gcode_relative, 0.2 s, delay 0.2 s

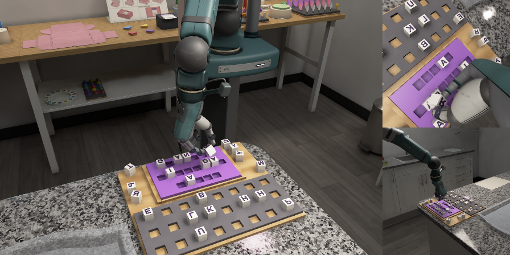R 528 -244 81, -5 56 -82, 17 -81 -56, 8, tips 15 30 124, 16 62 126, 6 44 68. Base. Camera 1143 -484 561, -80 26 -54, 31 95 0

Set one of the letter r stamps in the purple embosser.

G91 G1 X-5.5 Y-12.9 Z-1.0 A1.1 B3.6 C-14.0 S0.0
